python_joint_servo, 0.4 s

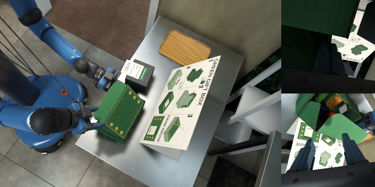R joints -7 13 116 26 -98 -32, 553 -61 213, 40 48 -78, -77 64 0, 55. L joints -16 -8 96 -65 -16 68, 588 125 109, 99 -3 -16, 3 100 -3, 5. Torso joints 695. Base. Camera 717 -213 991, -7 37 -93, 91 41 9
right.servo_j([-0.122, 0.229, 2.031, 0.450, -1.717, -0.562])
right.gripper.move(0.055)
left.servo_j([-0.284, -0.145, 1.674, -1.135, -0.277, 1.195])
left.gripper.move(0.005)
torso.move(0.695)
base.move(0.000, 0.000, 0.000)

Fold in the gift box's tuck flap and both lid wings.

right.servo_j([-0.155, 0.430, 1.733, 0.616, -1.865, -0.790])
left.servo_j([-0.284, -0.144, 1.672, -1.132, -0.277, 1.193])
left.gripper.move(0.004)
